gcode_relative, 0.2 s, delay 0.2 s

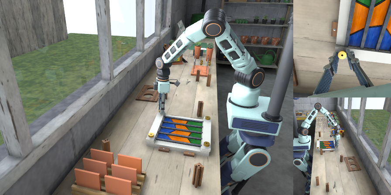R 465 12 70, 1 0 -100, -39 92 0, 27. Base. Camera 243 1169 708, 24 -87 -43, -96 -27 1

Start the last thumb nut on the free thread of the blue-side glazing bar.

G91 G1 X0.0 Y0.0 Z0.0 A0.5 B0.3 C-20.4 S17.5
